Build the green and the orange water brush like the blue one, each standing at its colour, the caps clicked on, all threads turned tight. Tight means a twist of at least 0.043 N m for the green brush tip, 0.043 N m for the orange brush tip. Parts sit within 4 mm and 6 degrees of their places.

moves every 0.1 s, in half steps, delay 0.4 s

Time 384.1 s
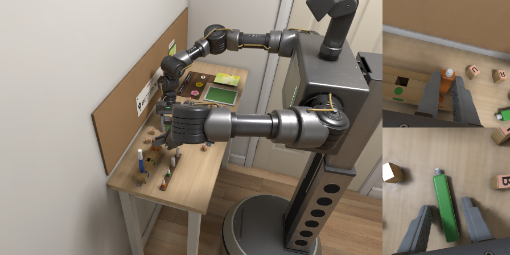C542 R478730502500593463400500498040e529643558 L466712465424560524530499595016e500629399

R502464514500506500500 L515470496512494491500
R513446527502514499500 L523456500527484478500
R535436538502524499500 L525452510546472463500
R550434549502534499500 L523462525557462450500e508480459
R558438555504542499500 L521484540558458444500e504494476
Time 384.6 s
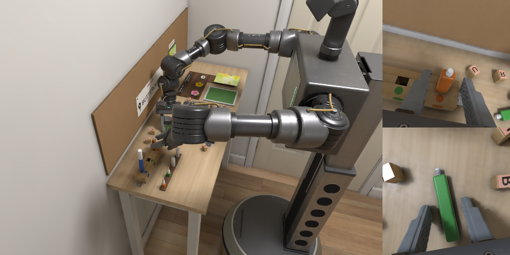C542 R478729502500593463400500499040e529643558 L467711465424561524529498596040e500629399

R561442558503546497500 L517506547553456443500
R561444558499550498500 L514518546548452440500
R565448557500550500500e559470582 L513524540544450439500
R567450559500548500500 L513528540540448438500
R570454560498544501500 L512530538535448435500
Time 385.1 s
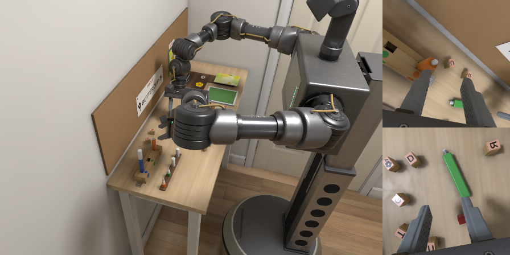C542 R488713513491594466403499524040e537634578 L473702469441573534494454589040e502624390

R567460559496540501500 L510530539530448434500
R559474553496532501500 L508534539524446434500
R545492538498522499500 L508538539518446433500
R527502524499512498500 L507538535513452441500e498540538
L505536526507464457500
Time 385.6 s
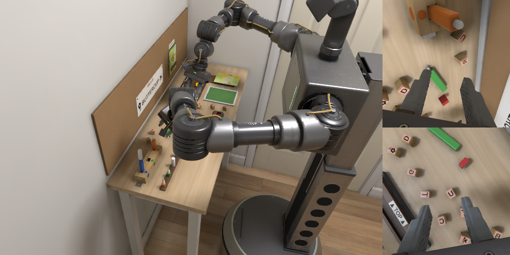C542 R506698529476593473423499564040e553627600 L476708481470585544428450548040e501634391

R502502501500502500500 L504526515504478474500
L503512505501490489500
L501500502
hold
hold
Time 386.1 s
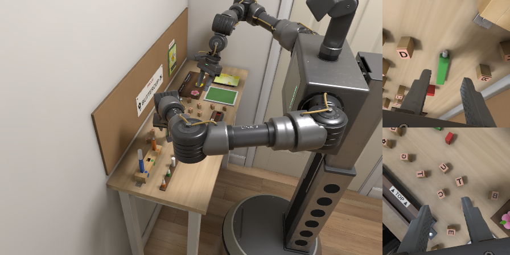C542 R516695538471593476436500577040e563626608 L478718490497587549400495503040e501645399

L500514508500502500496
L500528516
L502536522500500500500
R500500500 L500534523
L501528518
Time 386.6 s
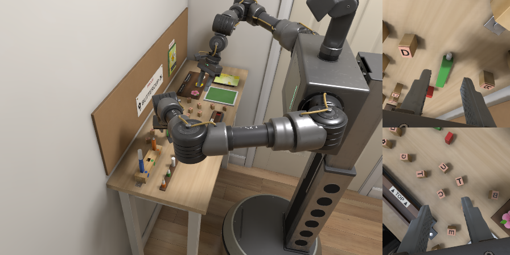C542 R516696538471593476437500577040e563626608 L478720491499587550400500498040e501647400

L501520512
L499510504
L501504502
hold
L502500499500500500473
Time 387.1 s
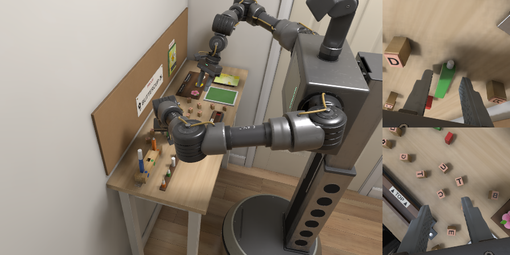C542 R516696538471593476437500577040e563626608 L479728497500587550400500499036e501652406

hold
hold
hold
hold
hold
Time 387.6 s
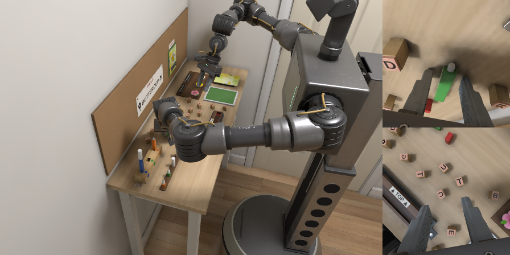C542 R516696538471593476437500577040e563626608 L479729497499587550400500499030e502653407

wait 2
L498474499501506510500
L495446497499514521500
L493424489496528538500
L491416480491538552500e493420473
L486416471487544559500e496416470
L484420463481548563500
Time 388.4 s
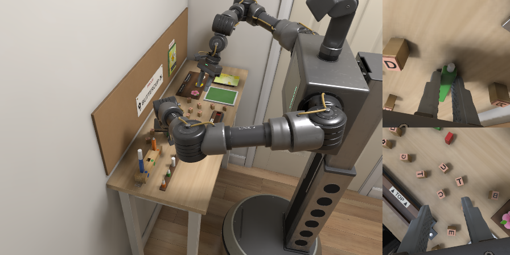C542 R516696538471593476437500577040e563626608 L478727497498587550400497500016e501652406

L482428457477548564500
L481432453474546565500
L480438447467546564500
L479440443461544564500
L478446440459540563500
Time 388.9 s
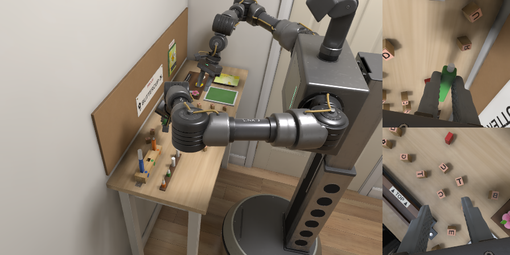C542 R516695538471593476437500577040e563626608 L475706491473584547419454536016e500633399

L476452434454540562500e514448476
L476462426449536559500
L475476422448532553500
L475502420447528549500
L475530422448524547500
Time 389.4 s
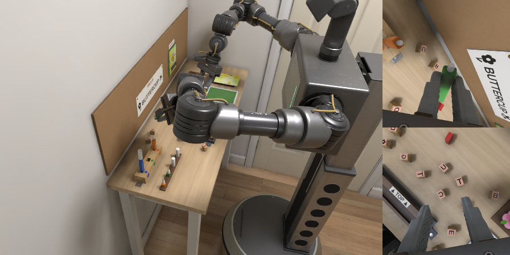C542 R516696538471593476437500577040e563626608 L470689477444572539478441577016e503617391

L482566439460516535500e496562468
L489588459475510521500e495578466
L494584479488504509500e497574472
L499564490e501554479
L501534498e500524492
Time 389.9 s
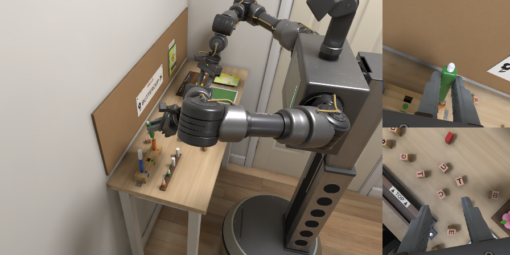C542 R516696538471593476437500577040e563626608 L463687456421555529525486596016e505615381

L502510499501502502500
hold
L501500502500500500500
hold
L500500500
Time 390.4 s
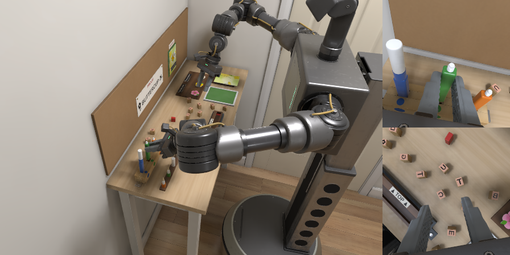C542 R516696538471593476437500577040e563626608 L461705450417550525529500596016e505630376

hold
L501500502
L499502502
L499508502498500501500
L500510500e499516496
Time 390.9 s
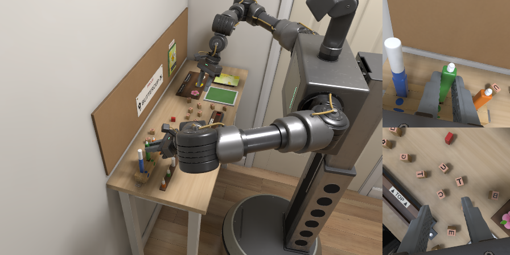C542 R516696538471593476437500577040e563626608 L461705450417550526530500596016e505630376

L500510500e501522489
L500512500e503524489
L502512499
L500512500
L500510500
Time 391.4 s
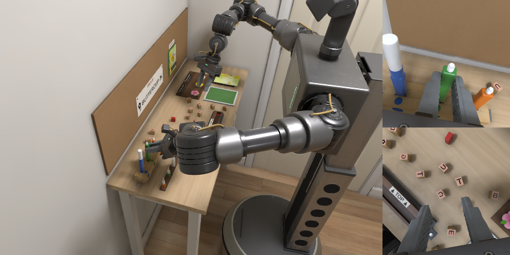C542 R516696538471593476437500577040e563626608 L461707450417550525530501596016e505632376

L501512502
L502512501
L502510499e503514495
L500510500e504518491
L500512500e502518491
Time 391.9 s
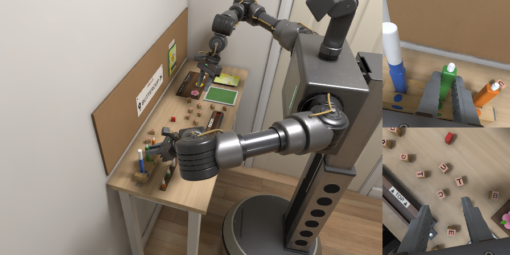C542 R516696538471593476437500577040e563626608 L461710450417550525530501596016e505635375

L500512500e501514496
L500510500e500508500
L500508500e498504501
Le499500502
L500504500
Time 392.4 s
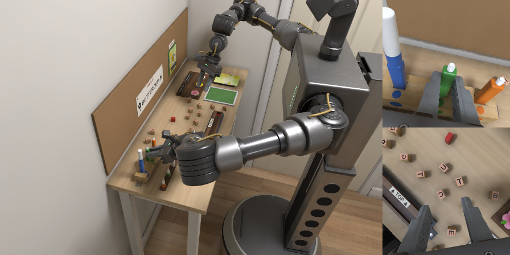C542 R516696538471593476437500577040e563626608 L461713450417550525530501596016e505639374

hold
hold
L500500500500500500500
hold
hold
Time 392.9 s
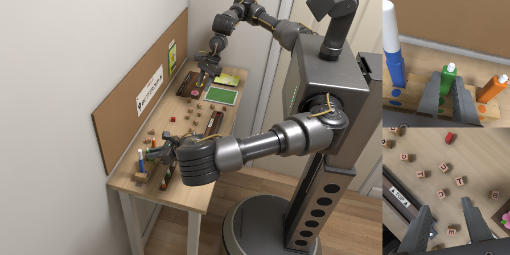C542 R516695538471593476437500577040e563626608 L461714450417549525529501596016e505640374

hold
L500500500500500500518
hold
hold
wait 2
L500500500
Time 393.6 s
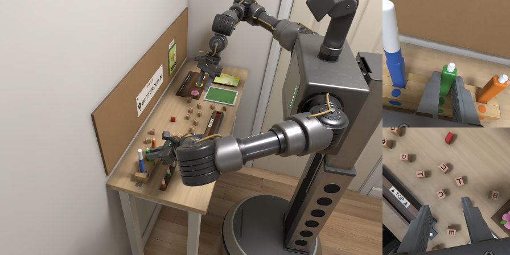C542 R516696538471593476437500577040e563626608 L461714450417549525529501596016e505640374

L502496499
L514476496501500498500
L523462494505496495500
L523468492519486485500
L514482492531476475500e501514498
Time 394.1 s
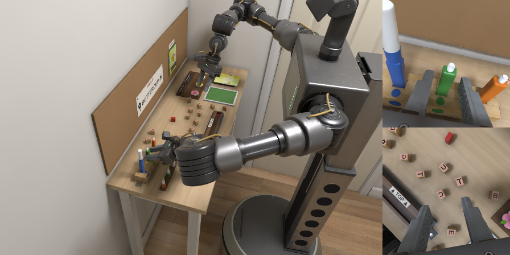C542 R516696538471593476437500577040e563626608 L461714450417549525529501596034e505640374

L510490489539468467500e498504507
L512494489545458459500e493494512
L515496486550448456500e493484514
L517496487552440453500
L517500487550436454500
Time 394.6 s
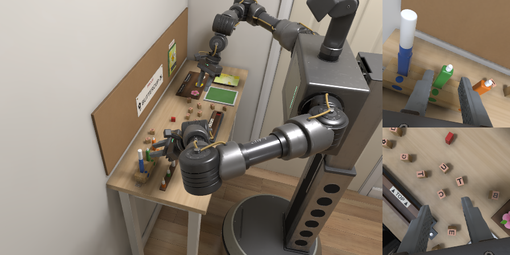C542 R516695538471593476437500577040e563626608 L466707449421556525517481597034e507642370

L517502487548434454500e495468505
L519504487544432455500e498452507
L519502487540428456500e498454509
L519502487534426458500e499456511
L519504487531424459500e499466511
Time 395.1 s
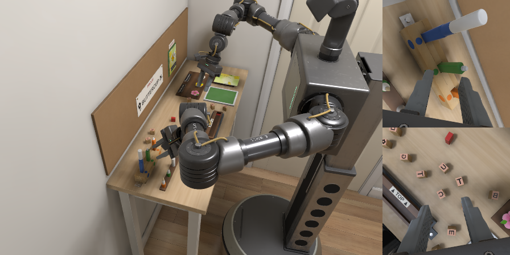C542 R516696538471593476437500577040e563626608 L470707445438576519455445571034e506639373

L517506485527422462500e499468513
L517508485523420463500e499474513
L519508487519418464500e498480515
L519512487516416465500e496486518
L517514487510416466500e495486522
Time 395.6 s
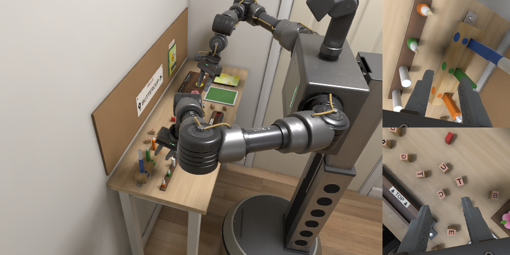C542 R516696538471593476437500577040e563626608 L476708441460591513409460503034e506628375

L515518488506414467500e494488526
L514518492501420471500e492504525
L509518496498436478500e493502527
L507518496498454484500e495496522
L501510498498478492500e497496513
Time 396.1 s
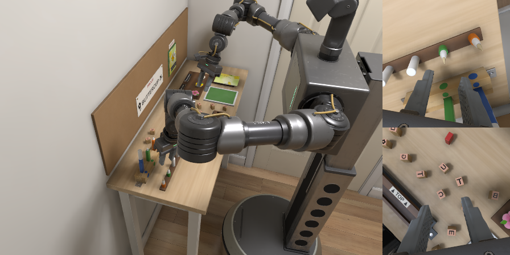C542 R516696538471593476437500577040e563626608 L480711438485599505428492431034e505622379

Le499498504
hold
hold
L500518500500500500496
L500540500
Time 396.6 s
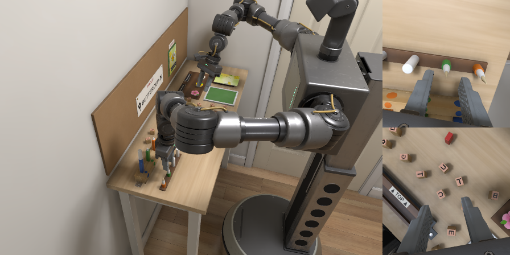C542 R516695538471593476437500577040e563626608 L482715437500600500463500407034e503622385

L500552500500502500500
L499552498
L502544499
L502532499
L500516500
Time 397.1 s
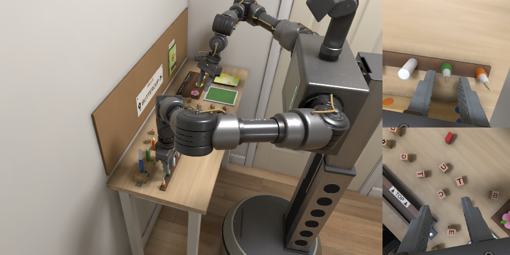C542 R516696538471593476437500577040e563626608 L482720437500600500463500407030e503625385

hold
hold
L500500500500500500479
hold
hold
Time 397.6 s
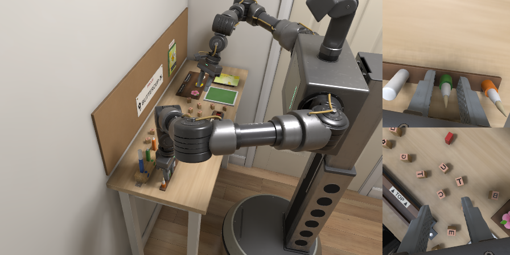C542 R516696538471593476437500577040e563626608 L482729436500600500462500407030e502632386

hold
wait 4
L501474502
L497448503e503460497
L481430513e503448510
L463424524e500450531
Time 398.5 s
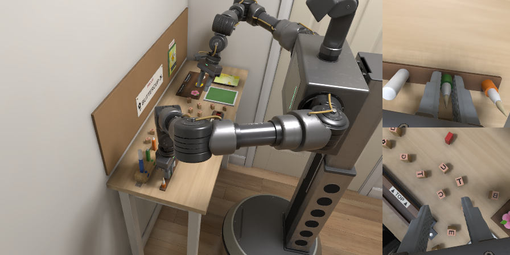C542 R516696538471593476437500577040e563626608 L482729436500600500462500407015e502632386

L446420537e499452550
L435426544e500456562
L435440544
L444458538
L460488527
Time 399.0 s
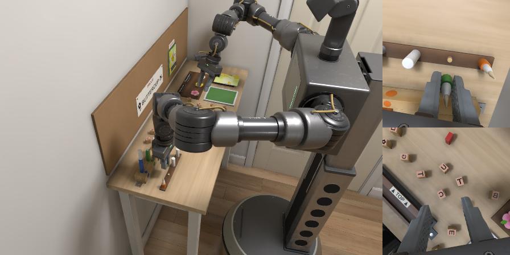C542 R516695538471593476437500577040e563626608 L478715439500600500462500407015e502622389

L477510514
L489514505
hold
hold
L502500499
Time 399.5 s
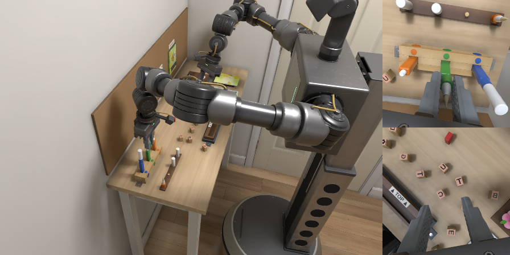C542 R516696538471593476437500577040e563626608 L463702450500600500462500407015e502616406

hold
L501504498
L501508496
L501510498
L500510500
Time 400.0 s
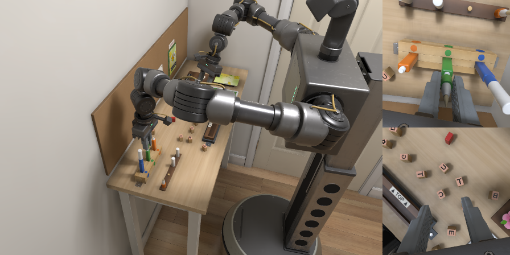C542 R516696538471593476437500577040e563626608 L461704450500600500462500407015e502617407

L500510500
L500510500500508500500
L500506500500548500500
L502502499500592500500
L502502499500614500500e506472509
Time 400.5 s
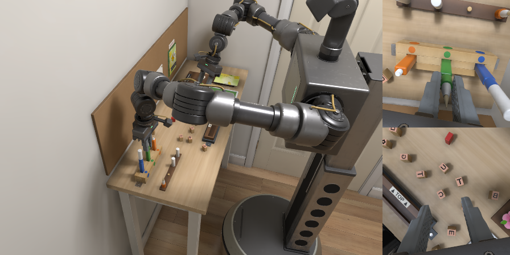C542 R516696538471593476437500577040e563626608 L461706450500600500462500407015e502618407

L502502499500618500500
L500502500500618500500e503486505
L500502500500616500500e499502502
L500502500500616500500e499504502
L500502500500618500500e500502500
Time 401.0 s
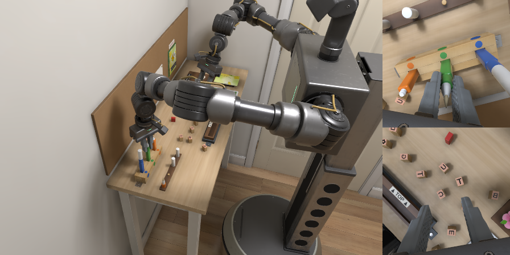C542 R516696538471593476437500577040e563626608 L461707450500600500418500442015e502615408

L500502500500620500500e499502504
L500502500500618500500e498506501
L500502500500618500500e500502500
L500502500500618500500e501498502
L500500500500618500500e500500500
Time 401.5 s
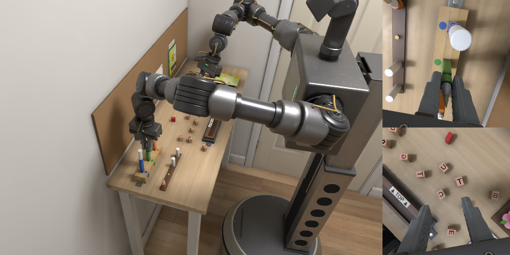C542 R516696538471593476437500577040e563626608 L461707450500600500411500546015e503614409

L500500500500616500500e500500500
L500500500500616500500e501498502
L502500499500618500500e500500500
L502500499500618500500e499502498
L500500500500616500500e499504498
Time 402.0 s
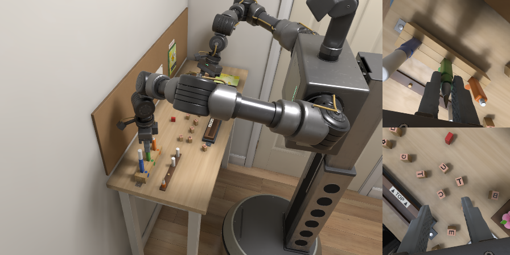C542 R516695538471593476437500577040e563626608 L461707450500600500502500600015e503614409

L500500500500616500500
L502500499500618500500e501496502
L502500499500618500500e499502496
L500500500499610498500
L500500500499568498500
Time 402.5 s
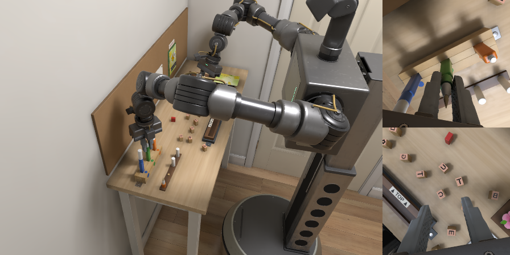C542 R516696538471593476437500577040e563626608 L461707450500600500589500545015e503614409

L502500499500524500500e499502498
hold
hold
L499500498500500500510
hold
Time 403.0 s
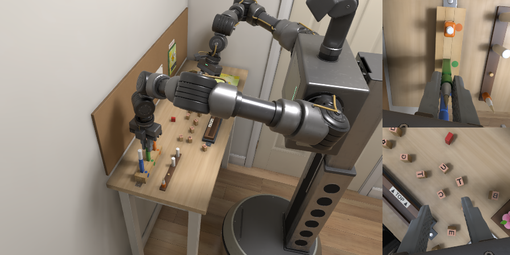C542 R516696538471593476437500577040e563626608 L461707450500600500588500453015e503612410

hold
hold
L500500500500492500500
L500500500500452500500
L500500500500408500500
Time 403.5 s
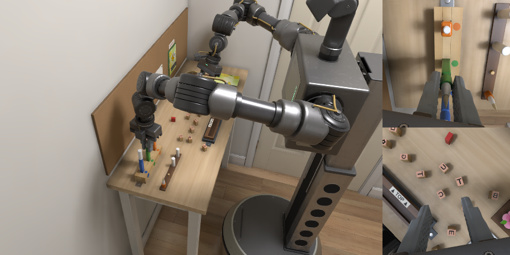C542 R516696538471593476437500577040e563626608 L461707450500600500587500451025e503613409

L502500501500388500500
L500500500500384500500
L499500498500382500500e497518495
L500498500500382500500e499508496
L502498499500384500500e499502498
